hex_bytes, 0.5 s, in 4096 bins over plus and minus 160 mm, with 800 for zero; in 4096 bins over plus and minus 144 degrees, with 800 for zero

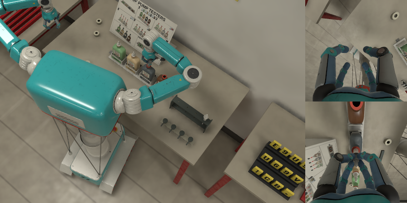R 50 1589 995, -2 100 0, -99 -2 -13, 10, tips 0 -12 122, 12 0 123, 0 11 123, -11 0 123. L -497 1517 1182, -1 100 -1, 60 1 80, 50, tips 0 31 123, 32 0 123, 0 -32 123, -31 0 123. Base. Camera 1796, 4 91 42, 100 -4 0

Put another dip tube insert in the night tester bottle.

8087FA992800800800FFF8008008008008008008008008008008008008008008008008008009B1800800800800800800800800800800800800800800800
